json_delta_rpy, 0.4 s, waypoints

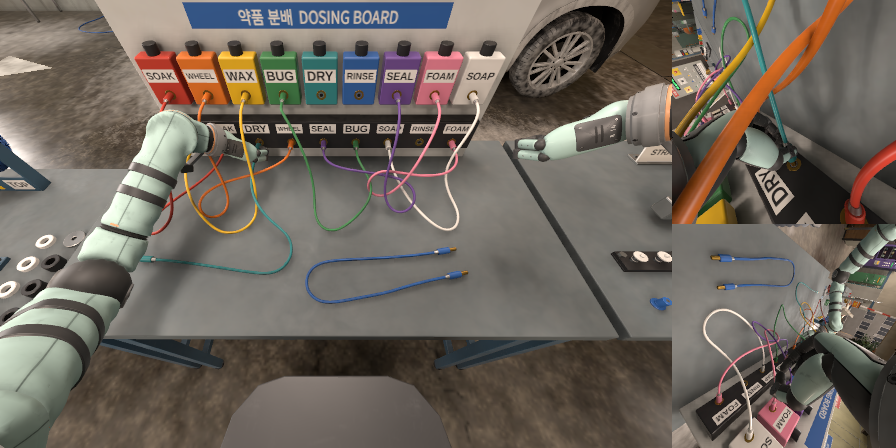R 494 -310 1076, 80 -1 -60, -19 95 -27, 0, tips 15 31 90, 15 47 91, 6 37 62. L 684 210 918, 85 -1 -53, 19 94 29, 5, tips 17 -38 102, 15 -56 94, 3 -55 108. Base. Head 0 45. Camera 155 -1 1327, 58 0 -81, 0 -100 0

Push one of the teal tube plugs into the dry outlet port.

{"right": {"position": {"x": 0.2, "y": -0.1, "z": -0.1}, "thumb": {"thumb_x": -0.4, "thumb_y": 0.1, "thumb_z": -0.5}, "index": {"index_x": -0.2, "index_y": 0.2, "index_z": 0.1}, "middle": {"middle_x": 0.0, "middle_y": 0.0, "middle_z": 0.1}}, "left": {"position": {"x": 10.2, "y": 1.7, "z": -1.3}, "rotation": {"roll": 0.0, "pitch": 0.0, "yaw": 0.1}, "grip": 0.00, "thumb": {"thumb_x": 0.0, "thumb_y": -26.6, "thumb_z": -17.2}, "index": {"index_x": 1.5, "index_y": 11.1, "index_z": -3.9}, "middle": {"middle_x": 0.9, "middle_y": 13.3, "middle_z": -5.2}}, "base": {"forward": 0.1, "left": 0.2, "turn_left": 0.0}}
